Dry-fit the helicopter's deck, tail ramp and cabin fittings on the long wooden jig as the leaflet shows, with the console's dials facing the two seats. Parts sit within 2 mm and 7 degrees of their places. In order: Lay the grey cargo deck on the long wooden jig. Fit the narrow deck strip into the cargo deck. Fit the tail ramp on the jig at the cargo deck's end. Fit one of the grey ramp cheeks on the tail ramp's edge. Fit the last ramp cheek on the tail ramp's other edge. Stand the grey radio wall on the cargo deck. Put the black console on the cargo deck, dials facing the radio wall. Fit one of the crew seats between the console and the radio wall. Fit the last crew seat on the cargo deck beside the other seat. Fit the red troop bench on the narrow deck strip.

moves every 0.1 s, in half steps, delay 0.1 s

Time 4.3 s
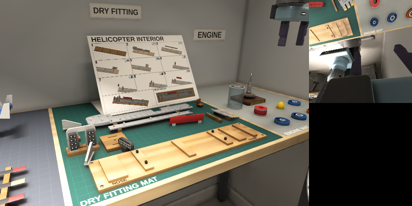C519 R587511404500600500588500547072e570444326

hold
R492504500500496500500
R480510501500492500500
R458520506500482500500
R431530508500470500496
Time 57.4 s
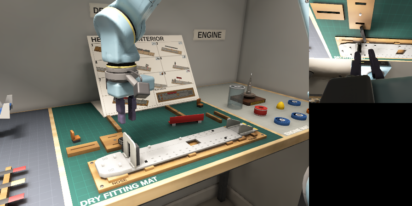C519 R482552367500600499570501572018e538450336

R497544510
R500544502
R500536500
R500524500
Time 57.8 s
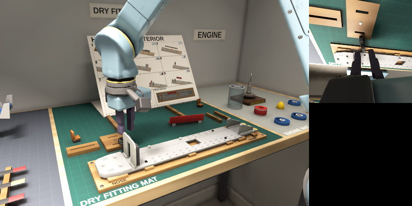C519 R481561368500600499568501574018e534454342

hold
hold
hold
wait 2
R500508500502498500500
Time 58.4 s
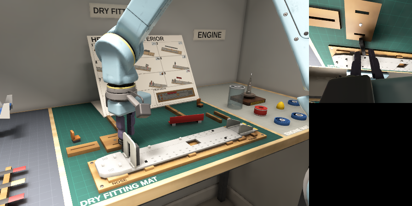C519 R481562368500600499568501574018e534454342

R500516500
R500524500
R502526502
R502520502
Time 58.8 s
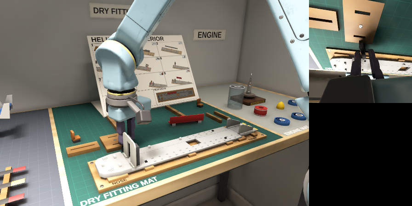C519 R482567368500600500567500574018e532456344

R502510502
hold
hold
R500500500500500500482
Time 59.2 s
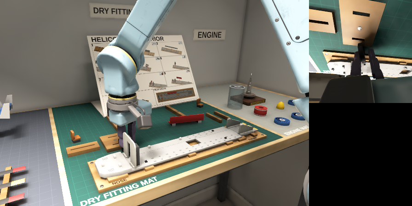C519 R482568368500600500567500574018e531456345

hold
hold
hold
hold
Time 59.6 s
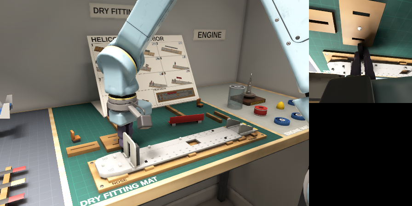C519 R482568368500600500567500574007e531456345

hold
hold
hold
R500490500
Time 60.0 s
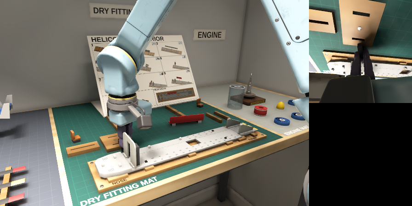C519 R482568368500600500567500574007e531456345

R500476500
R500458500
R500448500e529482480
R500444500
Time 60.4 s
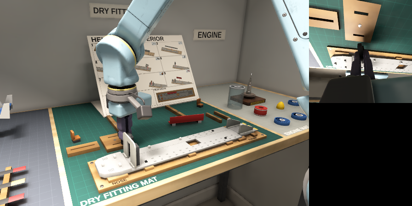C519 R482560368500600500567500574007e535453341

R500444500500496500500
R498448494500482500500
R497454488500462500500
R493466484500440500500
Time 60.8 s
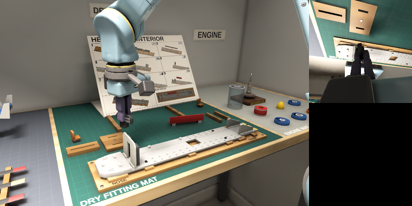C519 R482549367500600500555500583007e540450335

R491478477498422500500
R491488475498410500500
R491494475500406500500
R491500475500406500500
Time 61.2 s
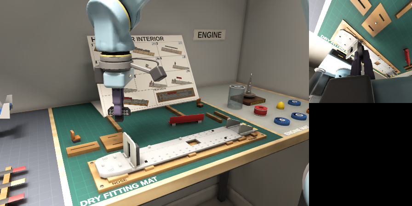C519 R480545363500600500502500600007e542449335

R491502473500404500500
R491502473500406500500e509506521
R491504473500406500500
R491506475500404500500
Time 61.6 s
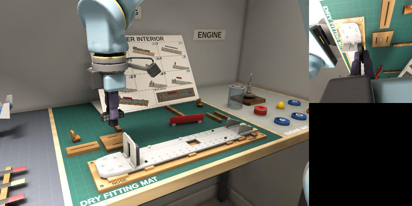C519 R478546356500600500429500570007e544450339

R489508473500404500500
R489512473498404500500
R491516475498406500500
R491522475500408500500
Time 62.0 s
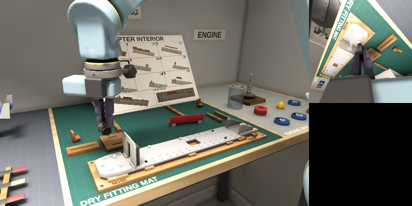C519 R476548351500600499400500505007e544453345

R491530477500414500500
R493542482500434500500
R497548488498458502500
R498536494498480500500
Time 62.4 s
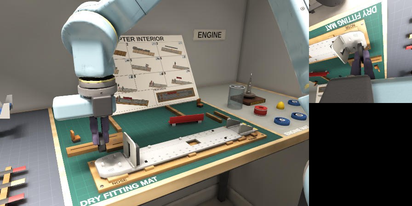C519 R474557346500600499410500456007e541458352

R500518500500492500500
R500506500
hold
hold
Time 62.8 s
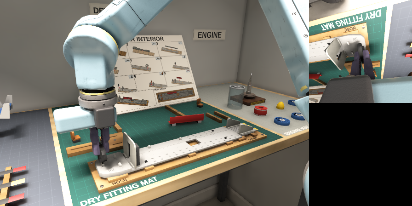C519 R474559346500600499412500453007e539459353

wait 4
R500506500500502500500
R500510500
R502516500
R502516498
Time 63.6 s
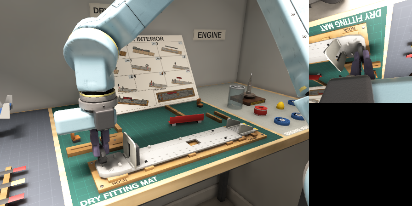C519 R474560346500600499411500453007e538460354

R500510498
R500504500
hold
hold
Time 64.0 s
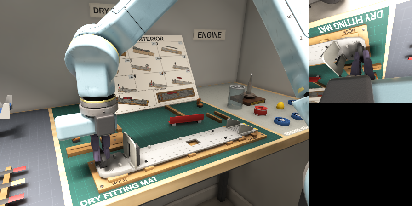C519 R474562346500600499411500453007e538460355

hold
R500502502500500500510
R500502500500500500509
hold
R500500500
hold
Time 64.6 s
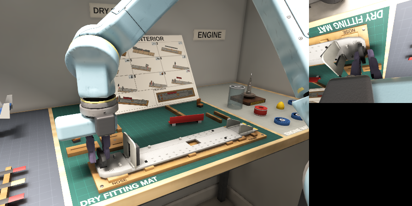C519 R474563346500600499411500453016e538460355

R502498502
R504490502
R502474500
R494464506500508500500
R483460519500526500500
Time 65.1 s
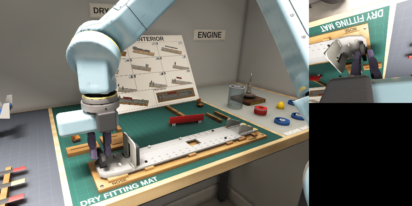C519 R475559347500600499411500454016e540458353

R468468540500550500504e492502500
R451482559500574500500e471514510
R440496571500590500507e455524516
R436502575500596500500
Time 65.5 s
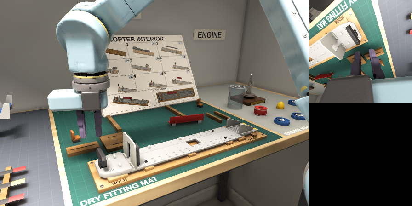C519 R466553357500600499400500496022e535461354

R434510577500600500504
R434518577500600500500
R444526565500584500500
R459538548502560500500
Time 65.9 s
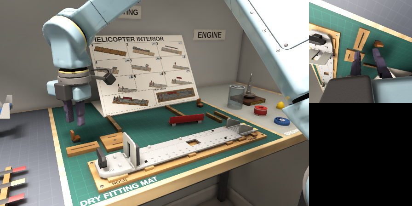C519 R452556373500600498424501565027e522469358

R477536527502536500500
R491524510
R498512502
R500504500500500500500
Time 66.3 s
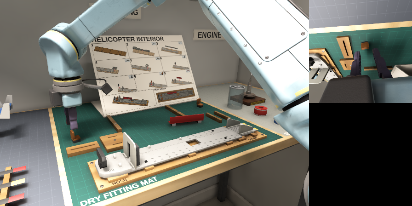C519 R448562378500600499441501581027e518473360

hold
hold
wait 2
R500508500
R500516500502500498500
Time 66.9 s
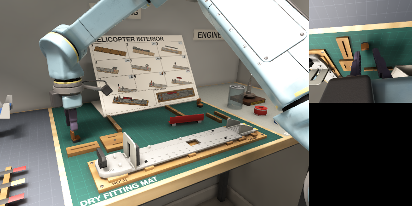C519 R448562378500600499441501581027e518474360

R500524500
R498526500
R498520502
R498512502
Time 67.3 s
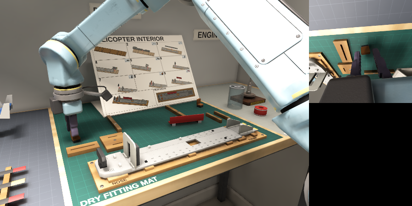C519 R448567378500600500441501581027e516475361

R500504502
hold
R500500500500500500473
R500500500
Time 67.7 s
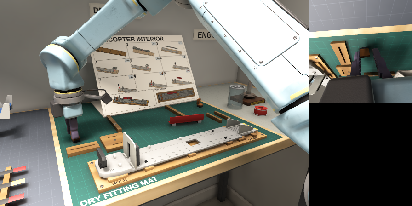C519 R448568379500600500441500581027e516476361

hold
hold
hold
hold
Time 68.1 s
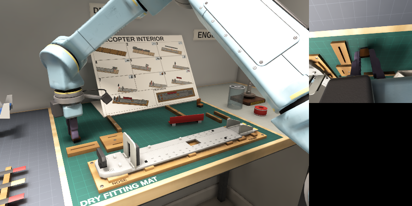C519 R448568379500600500441501581019e516476361

hold
hold
R500484500
R500468498500502500500
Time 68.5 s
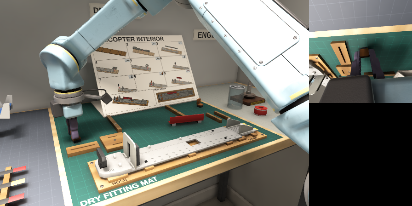C519 R448568379501600500441501581019e516476361

R506458494500520500500
R515460491500544500500
R523464483500568500500e521466473
R527472479500584500500e520464467
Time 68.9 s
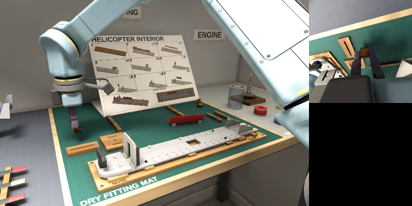C519 R451559377500600500468500595019e520469356

R531478478500592500500
R531482476500594500500
R531484476500594500500
R531486478500596500500
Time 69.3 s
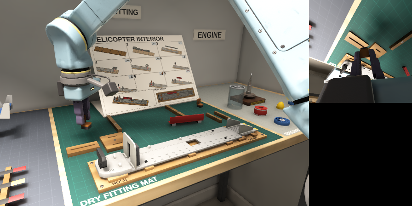C519 R457554371500600500538500592019e523461346

R531488478500596500500
R531490478500596500500
R531488478498596500500
R531488478498596500500
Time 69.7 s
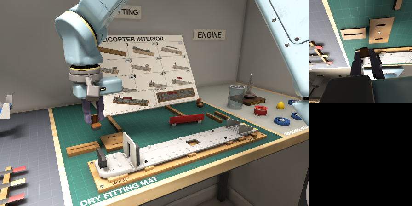C519 R464552367500600500590500543019e525455337

R531490478500596500500
R531490476500596500500
R531492476500596500500
R531494478500598500500
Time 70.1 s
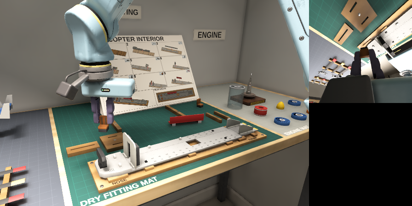C519 R471550361500600500596500472019e528450327

R529498478500596500500
R529504480498590500500
R525514483498574500500
R519524487500554500500
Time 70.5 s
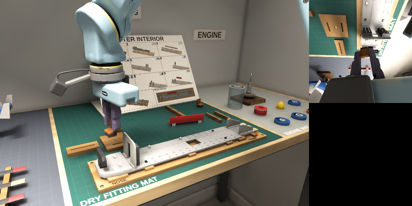C519 R478551357500600499558500418019e530448321

R508532492500528500500
R502536498
R500530502
R500518500500500500500
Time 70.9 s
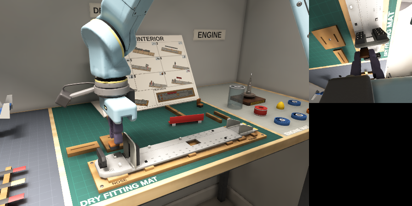C519 R479557356500600499547499412019e527449322

R500508500
hold
hold
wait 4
R500508500e500502508
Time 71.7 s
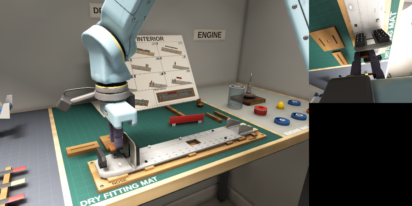C519 R479559356500600500547500412019e526450323

R500514500500502500500e495504512
R500518500
R500518498
R500512500
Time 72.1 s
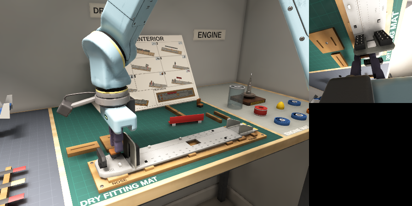C519 R479562356500600500546500411019e524451325

hold
hold
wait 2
R500500500500500500510
R500500500500500500509
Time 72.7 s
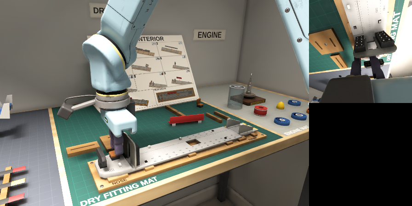C519 R479563356500600499546500411019e524451326

hold
hold
hold
R498500502
R498492504
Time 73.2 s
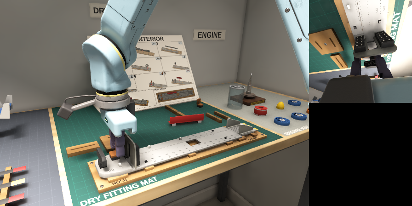C519 R479563356500600500546500411028e524451326

R500478502
R500462500
R500454500
R506454508500496500500
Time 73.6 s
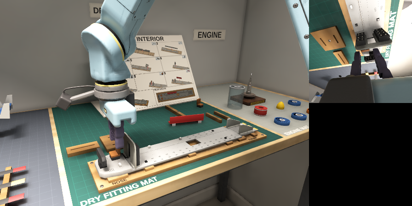C519 R478557356500600500546500411028e526449324

R515460521500488500500
R530470544500474500500
R546482569500460500500
R559494589500452500500
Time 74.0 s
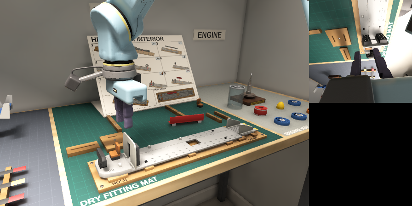C519 R485549366500600499562500422028e534447324

R565502600500446500500
R569506602502442500500
R569508602502440500500
R569508602500442498500
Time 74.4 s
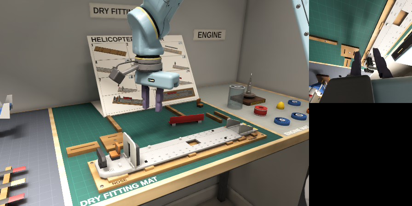C519 R499549388499600500589501455028e538450335

R571510602500442498500
R571510600502440500500
R569508602502440500500
R569508604500442498500e542536570
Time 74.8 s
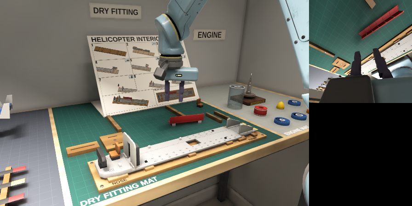C519 R515551410499600500600501498028e545455349

R569508604500442500500
R571510604500440500500
R567510600502442500500
R563514596502446500500
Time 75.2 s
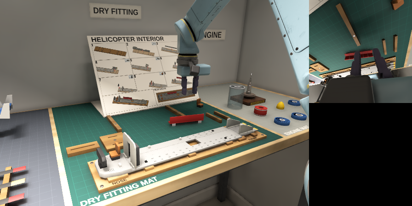C519 R528553430500600499593501536028e552463361

R561518589500448500500
R548526573500458500500
R533536550502470500500
R516534529502482500500
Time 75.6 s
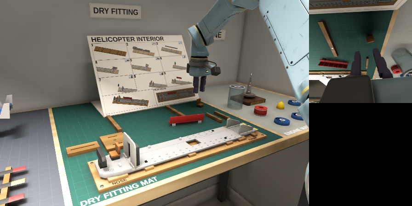C519 R541559449499600499574501567028e561477376

R505522512
R500510502
hold
hold
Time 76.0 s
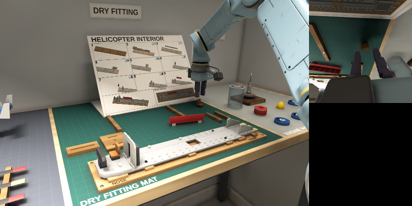C519 R542562451499600500572501569028e561479378

hold
R500500500
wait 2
R500510500
R500520500
R500526502
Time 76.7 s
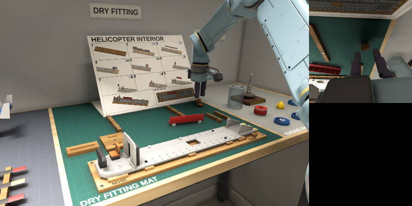C519 R542564451499600500572501569028e561480379

R500526502
R502520502
R504510502
hold
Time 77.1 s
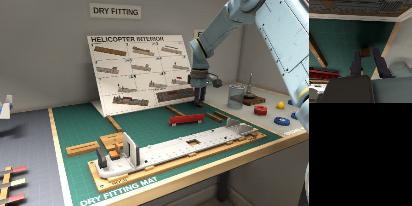C519 R542568451499600500572501569028e562482380

hold
R500500500500500498472
hold
hold
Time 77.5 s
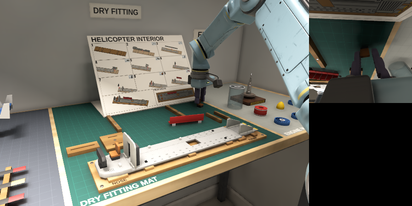C519 R542569451500600500572500569020e561482380

R500500500
hold
hold
hold
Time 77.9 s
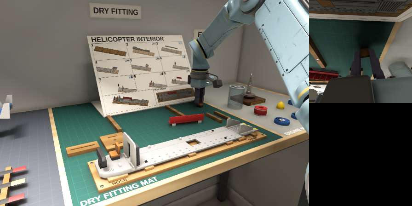C519 R542569451500600500572500569019e561482380

hold
R500482500
R498466498
R491458485500506500500
R482460469500516500500
